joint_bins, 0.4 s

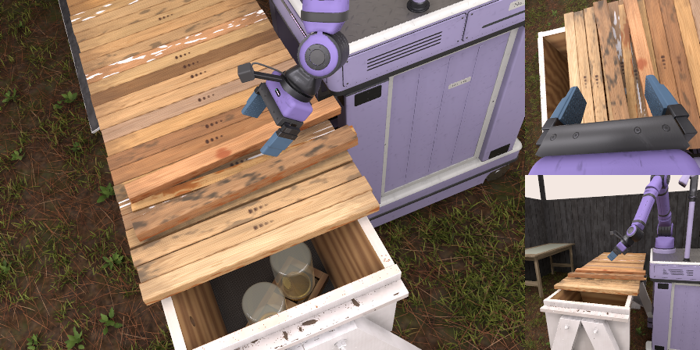R joints -79 39 -12 109 111 -37 130, 571 475 476, 71 0 -71, 0 -100 0, 94. Camera 700 1131 1281, -9 -57 -82, -93 35 -14

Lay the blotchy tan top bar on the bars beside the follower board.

done
